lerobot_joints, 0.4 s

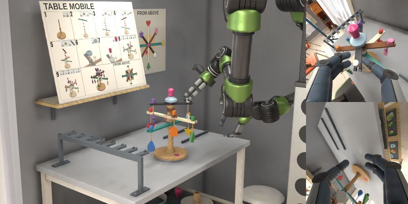R joints -66 -40 112 -88 -73 -61, 326 -140 870, 70 3 -72, -70 26 -67, 37, tips 0 -28 145, 12 27 147, -12 26 147. L joints -55 6 112 -38 -92 153, 436 -2 1026, 36 68 -64, 64 -68 -36, 26, tips 0 21 146, 12 -23 147, -12 -21 146. Torso joints 697. Base. Camera -534 1478 1405, 60 -77 -22, -79 -62 0
{"right_j1.pos": -66.2, "right_j2.pos": -39.9, "right_j3.pos": 111.6, "right_j4.pos": -88.2, "right_j5.pos": -73.2, "right_j6.pos": -61.0, "right_grip.pos": 29, "right_thumb_x.pos": 0.0, "right_thumb_y.pos": -27.5, "right_thumb_z.pos": 145.4, "right_index_x.pos": 11.5, "right_index_y.pos": 26.7, "right_index_z.pos": 146.7, "right_middle_x.pos": -11.5, "right_middle_y.pos": 26.5, "right_middle_z.pos": 146.6, "left_j1.pos": -54.8, "left_j2.pos": 5.9, "left_j3.pos": 111.6, "left_j4.pos": -37.5, "left_j5.pos": -92.3, "left_j6.pos": 152.9, "left_grip.pos": 21, "left_thumb_x.pos": 0.0, "left_thumb_y.pos": 21.4, "left_thumb_z.pos": 145.6, "left_index_x.pos": 11.5, "left_index_y.pos": -23.2, "left_index_z.pos": 146.8, "left_middle_x.pos": -11.5, "left_middle_y.pos": -21.1, "left_middle_z.pos": 146.3, "t1.pos": 696.8, "forward.pos": 0.0, "left.pos": 0.0, "turn_left.pos": 0.0}

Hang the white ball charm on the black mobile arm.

{"right_j1.pos": -66.2, "right_j2.pos": -39.9, "right_j3.pos": 111.6, "right_j4.pos": -88.2, "right_j5.pos": -73.1, "right_j6.pos": -61.0, "right_grip.pos": 29, "right_thumb_x.pos": 0.0, "right_thumb_y.pos": -27.9, "right_thumb_z.pos": 145.3, "right_index_x.pos": 11.5, "right_index_y.pos": 27.4, "right_index_z.pos": 146.8, "right_middle_x.pos": -11.5, "right_middle_y.pos": 26.3, "right_middle_z.pos": 146.6, "left_j1.pos": -55.3, "left_j2.pos": 7.2, "left_j3.pos": 112.7, "left_j4.pos": -37.8, "left_j5.pos": -94.4, "left_j6.pos": 151.8, "left_grip.pos": 21, "left_thumb_x.pos": 0.0, "left_thumb_y.pos": 22.2, "left_thumb_z.pos": 145.6, "left_index_x.pos": 11.5, "left_index_y.pos": -20.6, "left_index_z.pos": 146.8, "left_middle_x.pos": -11.5, "left_middle_y.pos": -21.3, "left_middle_z.pos": 146.5, "t1.pos": 696.9, "forward.pos": 0.0, "left.pos": 0.0, "turn_left.pos": 0.0}
